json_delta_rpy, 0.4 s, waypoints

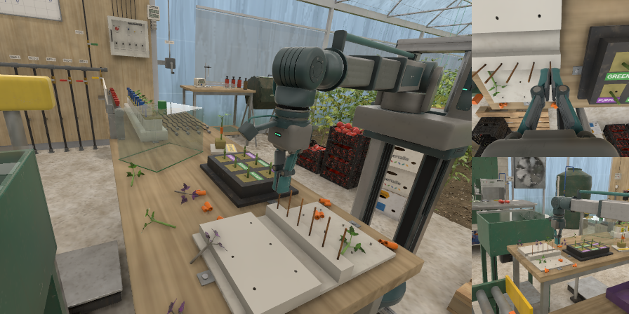R 790 198 951, 0 0 -100, 0 -100 0, 2. Camera 1099 543 1174, -46 -81 -35, -88 47 7

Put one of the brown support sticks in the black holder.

{"arm": {"position": {"x": 3.6, "y": -20.1, "z": 55.2}, "rotation": {"roll": -0.8, "pitch": 0.0, "yaw": -0.5}, "grip": 0.00}}
